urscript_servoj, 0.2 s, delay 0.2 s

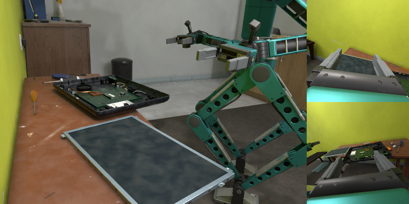R joints -2 20 -6 106 -82 58 -71, 425 -82 232, 38 92 -7, 92 -39 -7, 94. L joints -58 -9 39 134 -73 -23 -70, 145 535 248, 54 84 -7, 84 -53 10, 94. Torso joints 31. Camera 70 1226 354, 32 -89 -33, -94 -35 4
servoj([-0.0402, 0.3414, -0.1131, 1.8499, -1.4350, 1.0084, -1.2345]) # right
rq_move(0) # right
servoj([-1.0175, -0.1600, 0.6796, 2.3332, -1.2680, -0.4080, -1.2286]) # left
rq_move(0) # left
set_torso([0.031])

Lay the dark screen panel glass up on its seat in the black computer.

servoj([-0.0395, 0.3425, -0.1128, 1.8531, -1.4362, 1.0079, -1.2298]) # right
servoj([-0.9678, -0.1717, 0.6992, 2.1988, -1.5425, -0.3569, -0.7347]) # left
rq_move(38) # left
set_torso([0.030])
